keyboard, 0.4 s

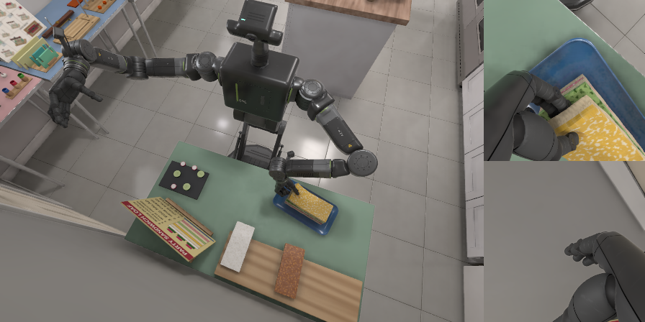R -477 520 410, 66 18 -73, -73 -5 -68, 96, tips 15 -12 123, 21 106 124, 4 106 125, -13 107 122, -28 104 102. L 228 1055 320, 71 53 -46, 45 -85 -29, 11, tips 15 -33 124, 24 -59 126, 6 -58 126, -10 -41 65, -21 -39 59. Base. Camera 1993, -2 91 42, 100 2 0

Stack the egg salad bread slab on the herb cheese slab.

L> d1 z5 thumb 0 4 0 index 0 -5 0 middle 0 -6 1
